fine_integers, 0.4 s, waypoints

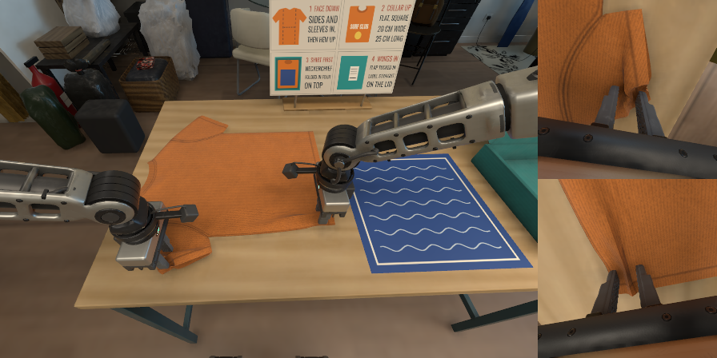R 414 -125 814, 0 0 -100, 100 3 0, 25. L 311 217 814, 0 0 -100, -100 -4 0, 25. Base. Head 0 50. Camera 116 0 1296, 64 0 -77, 0 -100 0
41439,-12456,81427,21903,22518,-44,2467,31089,21747,81445,22588,-21804,24,2501,0,0,0,15,8730

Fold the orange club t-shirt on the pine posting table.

41975,-12441,81326,21887,22570,-114,1467,31600,21752,81348,22617,-21790,28,1502,3,-1,1,15,8756
